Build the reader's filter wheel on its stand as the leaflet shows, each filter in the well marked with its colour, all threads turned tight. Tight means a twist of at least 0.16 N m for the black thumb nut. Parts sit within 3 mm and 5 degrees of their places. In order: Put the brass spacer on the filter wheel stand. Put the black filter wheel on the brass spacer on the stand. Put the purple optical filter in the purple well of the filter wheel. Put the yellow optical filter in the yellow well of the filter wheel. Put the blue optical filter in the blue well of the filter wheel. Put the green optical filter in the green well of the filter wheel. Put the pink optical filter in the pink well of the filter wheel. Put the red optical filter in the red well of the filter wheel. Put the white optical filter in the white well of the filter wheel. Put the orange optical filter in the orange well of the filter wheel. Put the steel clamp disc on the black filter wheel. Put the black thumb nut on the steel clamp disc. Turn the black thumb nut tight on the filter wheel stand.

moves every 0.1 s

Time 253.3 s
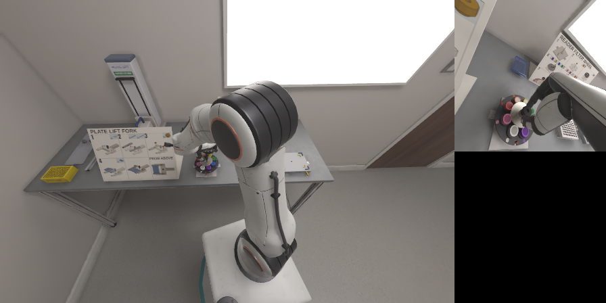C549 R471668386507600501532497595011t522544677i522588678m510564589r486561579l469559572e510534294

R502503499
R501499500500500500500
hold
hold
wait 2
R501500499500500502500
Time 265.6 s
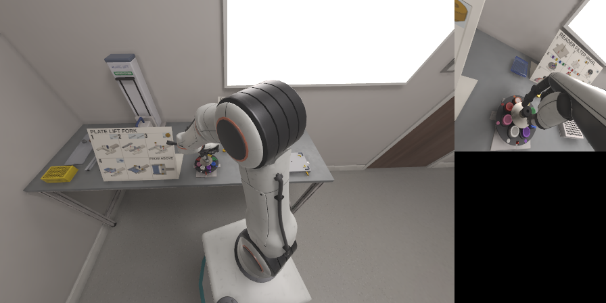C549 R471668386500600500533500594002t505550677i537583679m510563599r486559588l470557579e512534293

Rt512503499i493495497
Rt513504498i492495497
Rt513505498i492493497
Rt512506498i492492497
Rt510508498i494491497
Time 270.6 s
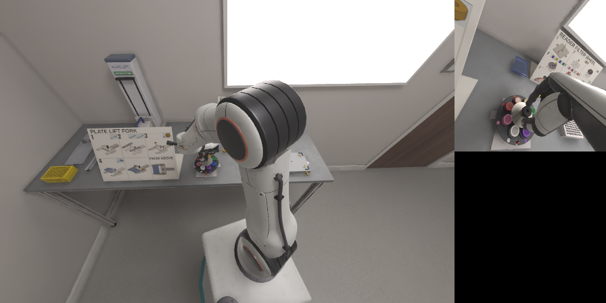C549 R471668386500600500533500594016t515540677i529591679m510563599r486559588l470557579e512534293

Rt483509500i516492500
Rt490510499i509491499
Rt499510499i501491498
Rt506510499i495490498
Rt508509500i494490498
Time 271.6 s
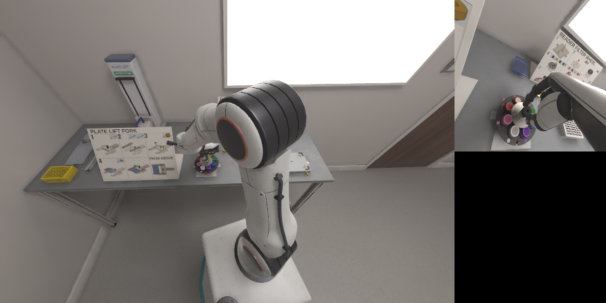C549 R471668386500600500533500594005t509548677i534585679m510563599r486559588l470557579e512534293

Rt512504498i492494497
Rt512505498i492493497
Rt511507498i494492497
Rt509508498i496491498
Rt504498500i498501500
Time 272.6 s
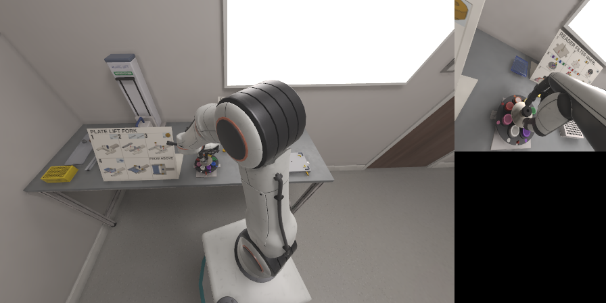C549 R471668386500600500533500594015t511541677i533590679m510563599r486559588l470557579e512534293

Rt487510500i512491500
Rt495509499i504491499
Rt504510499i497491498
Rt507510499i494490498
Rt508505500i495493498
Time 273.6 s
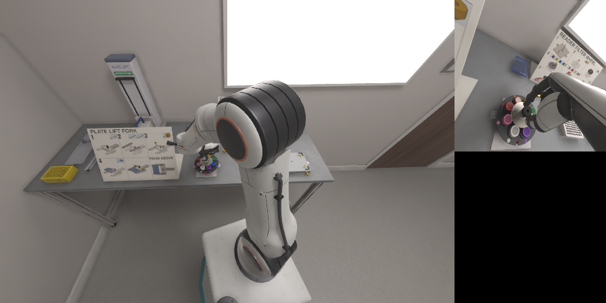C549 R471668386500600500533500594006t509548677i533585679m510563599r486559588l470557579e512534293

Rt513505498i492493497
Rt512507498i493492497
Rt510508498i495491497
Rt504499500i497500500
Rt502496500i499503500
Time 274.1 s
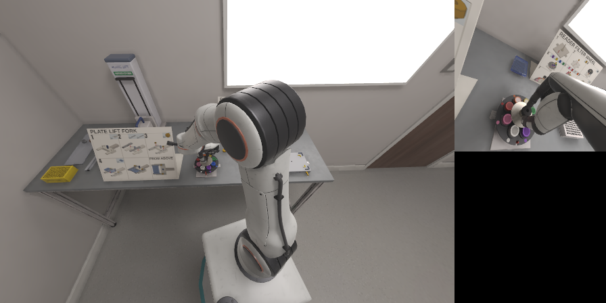C549 R471668386501600500533500594012t520543677i522589679m510563599r486559588l470557579e512534293

Rt501495500i500504500
Rt497497499i505502499
Rt489501500i512498500
Rt483507500i516494500
Rt484510500i515491500
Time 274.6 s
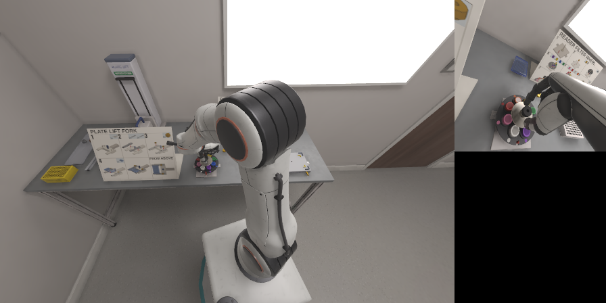C549 R471668386500600500533500594012t507543678i536588679m510563599r486559588l470557579e512534293

Rt492510499i507491499
Rt501510500i500491499
Rt507509499i495490498
Rt509506500i494492498
hold
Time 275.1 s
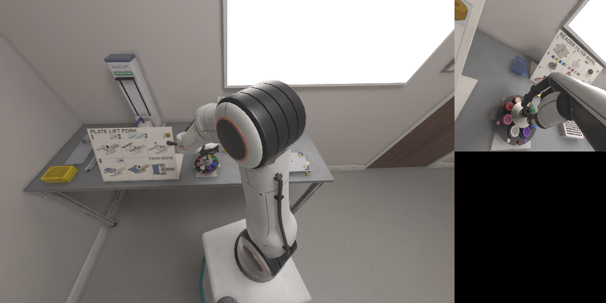C549 R471668386500600500533500594000t505551677i539582679m510563599r486559588l470557579e512534293

Rt508503500i494494498
Rt509503499i494494497
Rt510503499i492495497
Rt511504498i492494497
Rt511505498i492493497
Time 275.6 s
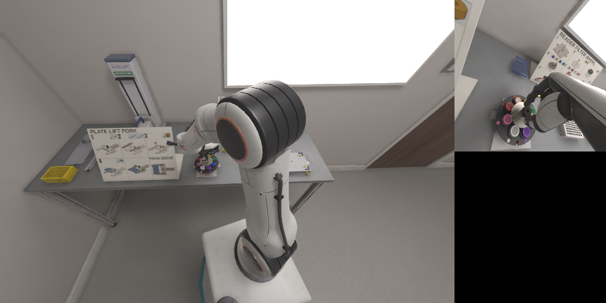C549 R471668386501600500533500594008t513546677i530587679m510563599r486559588l470557579e512534293

Rt511506498i493492497
Rt510507498i494492497
Rt505499500i496500500
Rt503497500i498502500
Rt502496500i500504500
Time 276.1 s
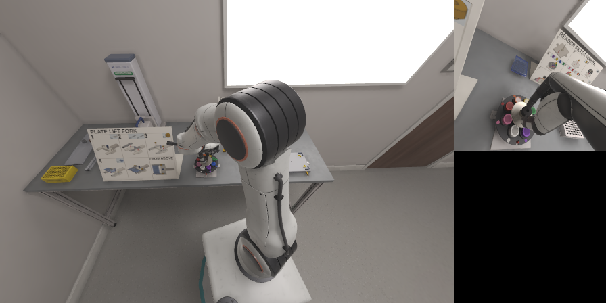C549 R471668386500600500533500594014t521542677i522590679m510563599r486559588l470557579e512534293

Rt498497499i502503499
Rt491499500i509501500
Rt484504500i514496500
R501500500t483508500i516492500
Rt489510500i511491500
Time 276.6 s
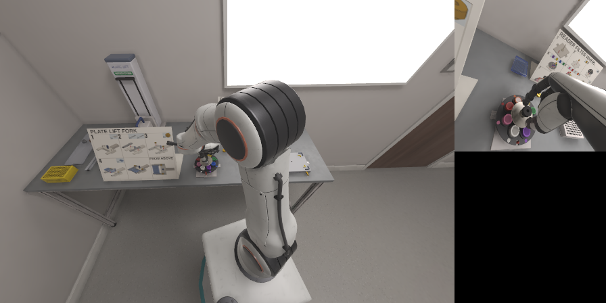C549 R471668386500600500533500594009t504545677i539586679m510563599r486559588l470557579e512534293

Rt498510500i503491499
Rt505510499i496491498
Rt508510499i494490498
Rt508504499i495493498
Ri496494498
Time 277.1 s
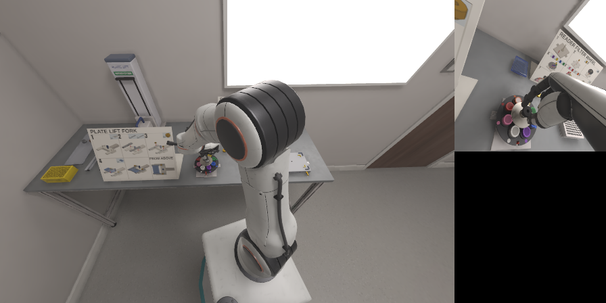C549 R471668386500600500533500594000t505552677i538581679m510563599r486559588l470557579e512534293

Rt509503499i495495497
Rt510503499i493496497
Rt512503499i492496497
Rt513504499i492495498
Rt512506498i492494497
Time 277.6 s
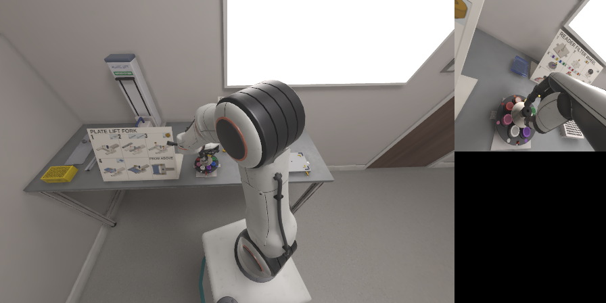C549 R471669386501600500533500594009t513545677i529587679m510563599r486559588l470557579e512534293

Rt511508498i493492498
Rt510509498
Rt505499500i498501500
Rt503496499i500504499
Rt501496499
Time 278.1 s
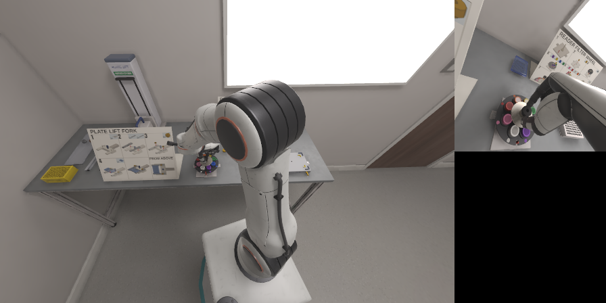C549 R471668386501600500533500594015t521541677i523590678m510563599r486559588l470557579e512534293

Rt495498500i506502500
Rt487502500i512498500
Rt482507500i516493500
Rt485510500i514491500
Rt494510500i506491500
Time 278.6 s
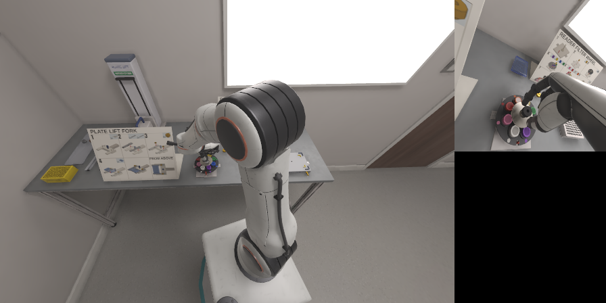C549 R471668386500600500533500594006t502546677i541584678m510563599r486559588l470557579e512534293

Rt503510500i498491499
Rt508510499i494490498
Rt508506500i494492498
Rt508504500i495493498
Rt509504499i494494497
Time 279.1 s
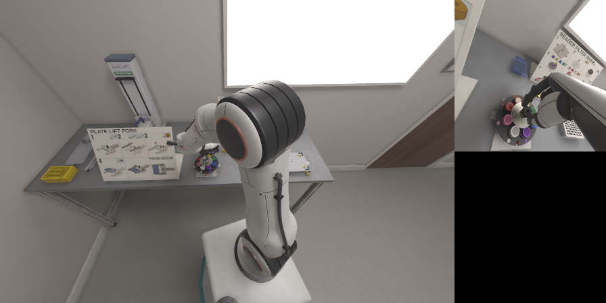C549 R471668386500600500533500594001t505550678i538582679m510563599r486559588l470557579e512534293

Rt510504499i494494497
Rt511504499i492494497
Rt512504498i492494497
Rt512505498i492493497
Rt511507498i493492497
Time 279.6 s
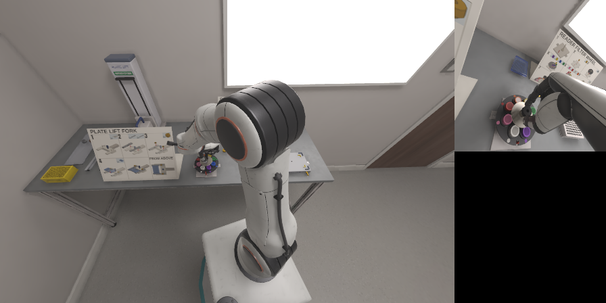C549 R471669386501600500533500594010t516545677i527587679m510563599r486559588l470557579e512534293

Rt509508498i495491497
Rt504499500i496500500
Rt502497500i499503500
Rt501496500i500504500
Rt498497499i504503499
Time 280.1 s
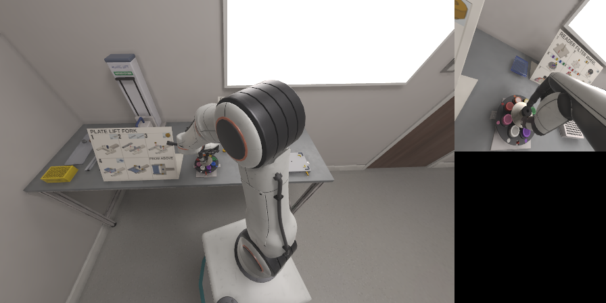C549 R471668386500600500533500594016t521540678i523591679m510563599r486559588l470557579e512534293

Rt490500499i510500499
Rt483505500i515495500
Rt483509500i515492500
Rt490510500i509491500
Rt500510499i501491499
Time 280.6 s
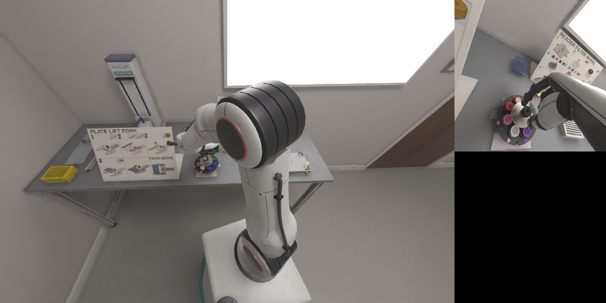C549 R471668386500600500533500594004t502548677i541583678m510563599r486559588l470557579e512534293

Rt507510499i496491498
Rt508509499i494491498
Rt507504500i495494498
Rt508503500i495494498
Rt509502500i494495498
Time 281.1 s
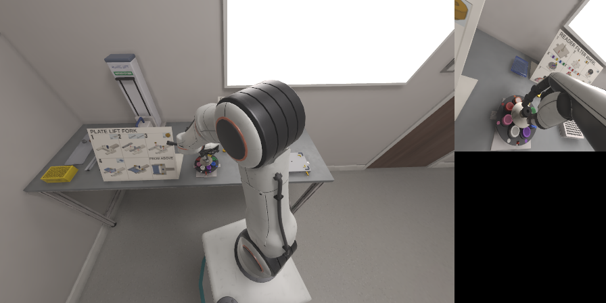C549 R471668386500600500533500594001t506551677i537582679m510563599r486559588l470557579e512534293

Rt511503499i494495497
Rt512503498i493495497
Rt512504498i492494497
Rt512506498i492493497
Rt511508498i493492497
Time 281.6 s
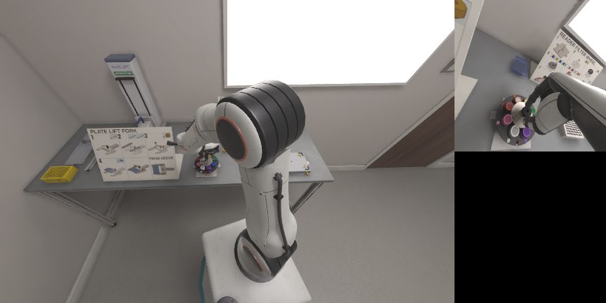C549 R471668386501600500533500594010t515544677i527587678m510563599r486559588l470557579e512534293

Rt510509498i496492498
Rt505499500i498502500
Rt503496500i500504500
Rt500496500i502504500
Rt493499500i507502500
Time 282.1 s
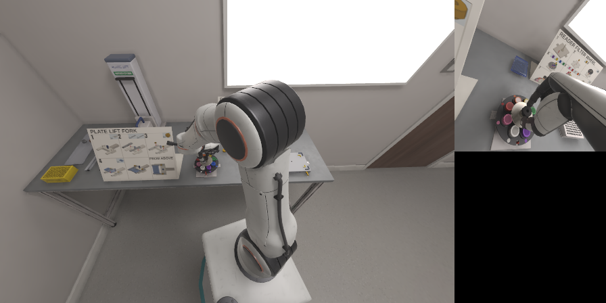C549 R471668386500600500533500594017t521539677i523591678m510563599r486559588l470557579e512534293

Rt485504500i513497500
Rt482508500i516492500
Rt487510500i512491500
Rt496509499i504491499
Rt504510499i497491498
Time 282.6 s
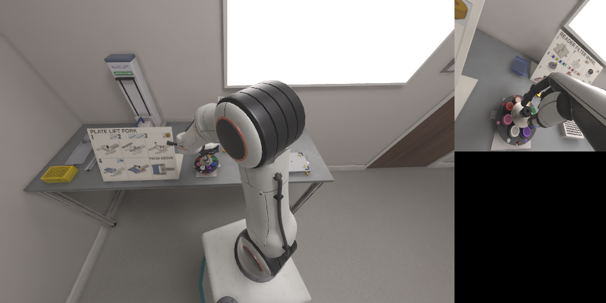C549 R471668386500600500533500594001t502550677i541582678m510563599r486559588l470557579e512534293

Rt508510499i494490498
Rt508505500i495492498
Rt508504500i495493498
R501500499t510503499i495494497
Rt511503499i494494497
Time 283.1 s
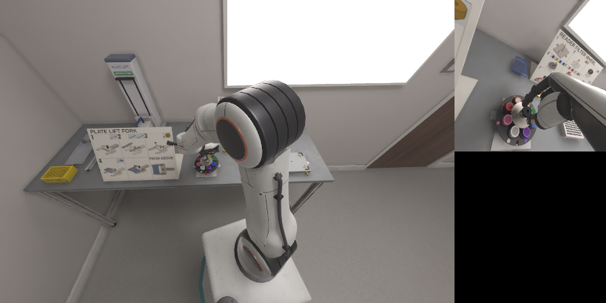C549 R471668386500600500533500594003t506550677i537584679m510563599r486559588l470557579e512534293

Rt512503499i493495497
Rt512504498i491494497
Rt512505498i491493497
Rt512507498i493492497
Ri496491497
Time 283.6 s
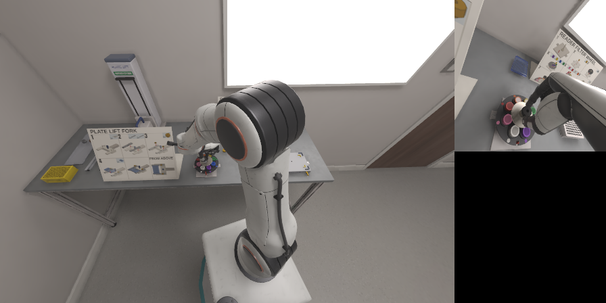C549 R471669386501600500533500594011t519544677i524588679m510563599r486559588l470557579e512534293

Rt504499500i497500500
Rt502496500i499503500
Rt501495500i500504500
Rt497497500i505502500
Rt488501500i511499500
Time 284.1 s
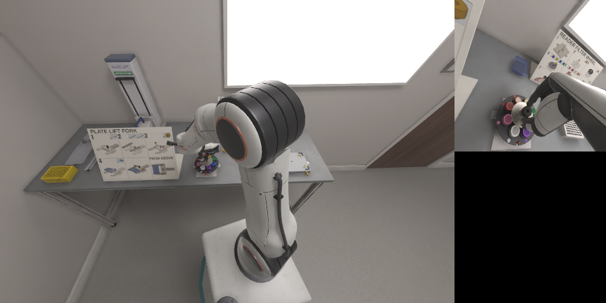C549 R471668386500600500533500594017t519539677i525591679m510563599r486559588l470557579e512534293

Rt483507500i516494500
Rt484510500i515491500
Rt492510499i507491499
Rt501509499i499491498
Rt507510499i495491498
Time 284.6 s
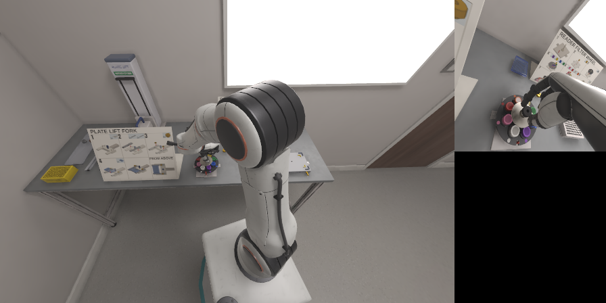C549 R471668386500600500533500594000t504552677i540581678m510563599r486559588l470557579e512534293

Rt509506500i495493498
Rt508504500
Rt508503500i495495498
Rt509503499i494495498
Rt510503499i492495498
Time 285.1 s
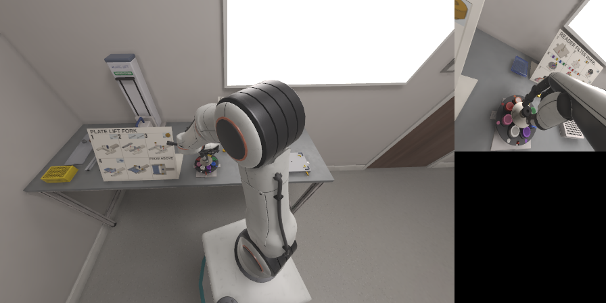C549 R471668386500600500533500594003t508549677i535583679m510563599r486559588l470557579e512534293

Rt512503498i492495497
Rt512505498i492494497
Rt512506498i493493497
Rt511508498i495492497
Rt506500500i496500500
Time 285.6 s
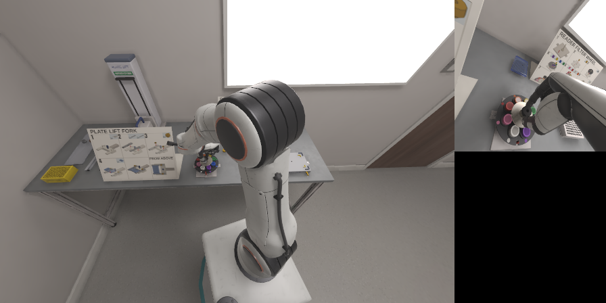C549 R471669386501600500533500594011t519543677i524588678m510563599r486559588l470557579e512534293

Rt504498500i498502500
Rt502496500i499504500
Rt499497499i502503499
Rt492500500i509501500
Rt485505500i515496500
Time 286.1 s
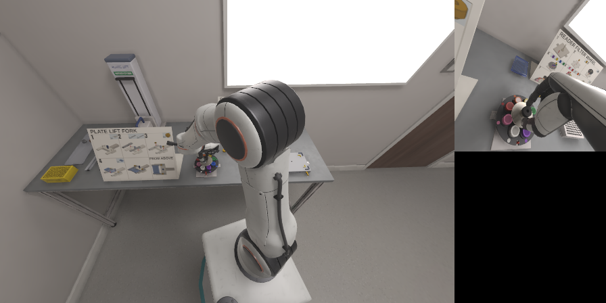C549 R471668386500600500533500594017t516540677i528591678m510563599r486559588l470557579e512534293

Rt483509500i516492500
Rt488510500i510491500
Rt497509499i502492499
Rt505510499i496491498
Rt508509499i494490498
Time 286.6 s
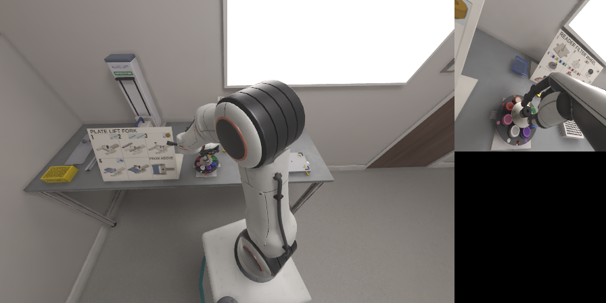C549 R471669386500600500533500594000t504552677i540581678m510563599r486559588l470557579e512534293

Rt508505500i495493498
Rt508504500i495494498
R501500499t510503499i495494497
Rt511503499i493495497
Rt513503499i493495497
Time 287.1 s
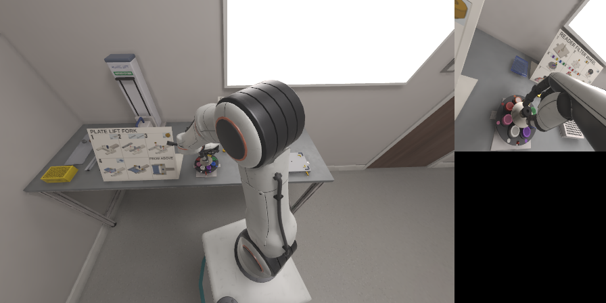C549 R471669386500600500533500594005t508548677i534585679m510563599r486559588l470557579e512534293

Rt513504498i492494497
Rt513506498i493493497
Rt511507498i493492497
Rt509508498
Rt504498500i497500500
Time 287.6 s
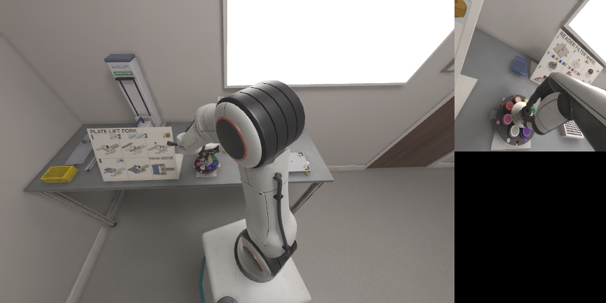C549 R471669386501600500533500594011t519544677i523588678m510563599r486559588l470557579e512534293

Rt502496500i499503500
Rt501495500i501504500
Rt495498500i506502500
Rt487502500i512498500
Rt482507500i516493500
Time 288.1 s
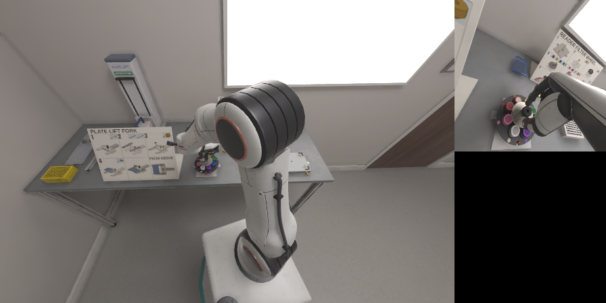C549 R471669386500600500533500594015t512541677i531591679m510563599r486559588l470557579e512534293

Rt485509500i514491500
Rt494510499i506491499
Rt503510499i498491498
Rt508510499i494490498
Rt509505500i495493498
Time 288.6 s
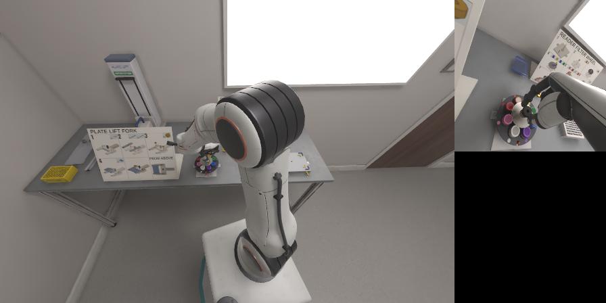C549 R471669386500600500533500594000t504552677i539581679m510563599r486559588l470557579e512534293

Ri496494498
Rt509503500i495494498
Rt509503499i494495497
Rt510503499i492495498
Rt512504498i492495497
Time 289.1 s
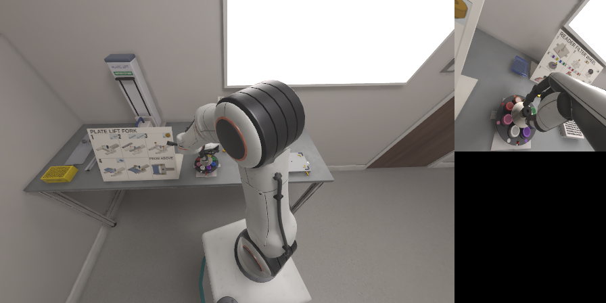C549 R471669386500600500533500594006t510547677i533585679m510563599r486559588l470557579e512534293

Rt512505498i492494497
Rt512506498i493493497
Rt510508498i495492497
Rt505499500i496500500
Rt503497500i498503500
